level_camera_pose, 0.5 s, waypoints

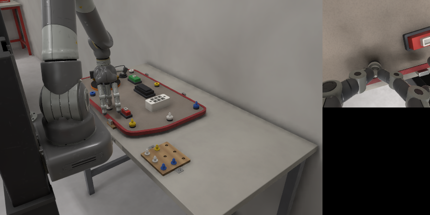R -253 587 1129, 2 100 -5, 29 -5 -96, 4, tips 0 -16 175, 30 97 176, 0 11 177, -30 97 175. Base. Camera 1516, -1 48 87, 100 2 0
R437647532502600495529495404004t500500500i500500500m500500500r500500500 B500500500

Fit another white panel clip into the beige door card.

R437651532502600495529495404000t500521490i500499501m500468482r500498501
